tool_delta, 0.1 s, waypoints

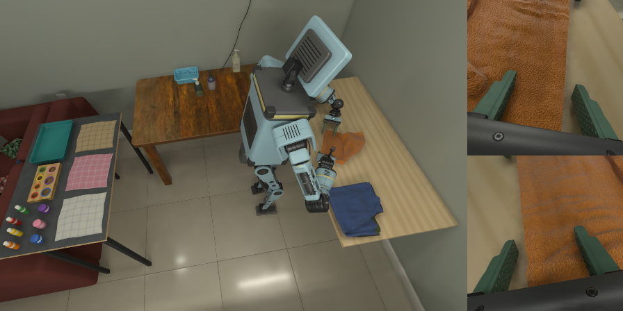R 562 1387 910, 28 61 74, 94 -2 -34, 67. L 621 1387 1089, -27 63 -73, -94 0 34, 66. Base. Camera 2207, -3 83 55, 100 4 0

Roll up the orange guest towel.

R497500502 L498500501501501499500 B500500500
